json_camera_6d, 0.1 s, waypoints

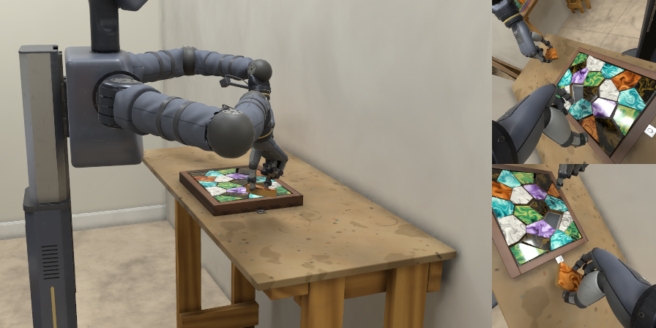R 35 56 1733, -17 98 7, 60 5 80, 28, tips 15 16 124, 15 75 125, 7 44 64, -10 42 58, -21 41 52. L 25 -48 1997, 0 88 48, -1 -48 88, 47, tips 15 -4 124, 15 -89 125, 6 -44 73, -10 -40 64, -22 -39 58. Base. Camera 623, 1 -96 -28
{"right": {"position": [0.035, 0.056, 1.733], "rotation": [-0.778, -0.181, 0.602, 0.604, 0.050, 0.796], "gripper": 0.028, "thumb": [0.015, 0.016, 0.124], "index": [0.015, 0.075, 0.125], "middle": [0.007, 0.044, 0.064], "ring": [-0.010, 0.042, 0.058], "little": [-0.021, 0.041, 0.052]}, "left": {"position": [0.025, -0.048, 1.997], "rotation": [-1.000, 0.001, -0.010, -0.009, -0.478, 0.879], "gripper": 0.047, "thumb": [0.015, -0.004, 0.124], "index": [0.015, -0.089, 0.125], "middle": [0.006, -0.044, 0.073], "ring": [-0.010, -0.040, 0.064], "little": [-0.022, -0.039, 0.058]}, "base": [0.000, 0.000, 0.000]}

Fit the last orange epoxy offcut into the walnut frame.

{"right": {"position": [0.034, 0.041, 1.790], "rotation": [-0.485, -0.243, 0.840, 0.847, 0.108, 0.521], "gripper": 0.014, "thumb": [0.015, 0.024, 0.123], "index": [0.016, 0.068, 0.125], "middle": [0.007, 0.044, 0.065], "ring": [-0.010, 0.041, 0.059], "little": [-0.021, 0.041, 0.053]}, "left": {"position": [0.000, -0.073, 2.034], "rotation": [-0.998, 0.010, -0.064, -0.062, -0.433, 0.899], "gripper": 0.047, "thumb": [0.015, -0.004, 0.124], "index": [0.015, -0.089, 0.125], "middle": [0.006, -0.043, 0.074], "ring": [-0.010, -0.040, 0.066], "little": [-0.021, -0.039, 0.059]}, "base": [0.000, 0.000, 0.000]}
